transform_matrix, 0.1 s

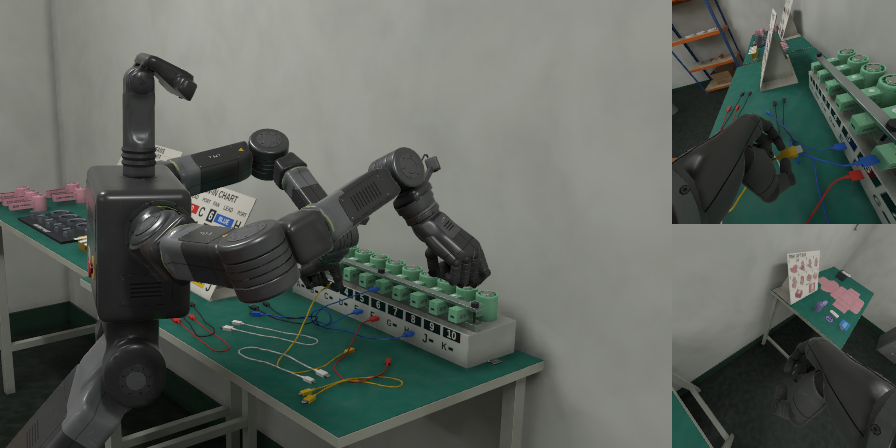R 473 -430 323, 14 25 -96, 65 -75 -10, 11, tips 17 29 107, 17 66 108, 6 43 74, -10 40 65, -21 39 60. L 455 169 124, 35 20 -91, 49 -87 -1, 4, tips 18 -33 106, 18 -60 108, 6 -45 65, -10 -42 58, -22 -41 53. Base. Camera -180 -1666 776, 32 91 -25, 94 -33 1
right matrix: 0.745 0.651 0.143 0.473 0.609 -0.752 0.253 -0.430 0.272 -0.102 -0.957 0.323; gripper: 0.011; thumb: 0.017 0.029 0.107; index: 0.017 0.066 0.108; middle: 0.006 0.043 0.074; ring: -0.010 0.040 0.065; little: -0.021 0.039 0.060
left matrix: 0.801 0.486 0.351 0.455 0.441 -0.874 0.205 0.169 0.406 -0.009 -0.914 0.124; gripper: 0.004; thumb: 0.018 -0.033 0.106; index: 0.018 -0.060 0.108; middle: 0.006 -0.045 0.065; ring: -0.010 -0.042 0.058; little: -0.022 -0.041 0.053
base: 0.000 0.000 0.000

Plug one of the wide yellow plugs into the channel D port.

right matrix: 0.745 0.651 0.143 0.473 0.608 -0.752 0.253 -0.430 0.272 -0.102 -0.957 0.323; thumb: 0.017 0.029 0.106; index: 0.017 0.065 0.108; middle: 0.006 0.044 0.074
left matrix: 0.829 0.432 0.355 0.473 0.387 -0.902 0.193 0.221 0.404 -0.023 -0.915 0.124; gripper: 0.001; thumb: 0.018 -0.034 0.105; index: 0.019 -0.056 0.106; middle: 0.007 -0.045 0.065; little: -0.021 -0.040 0.053
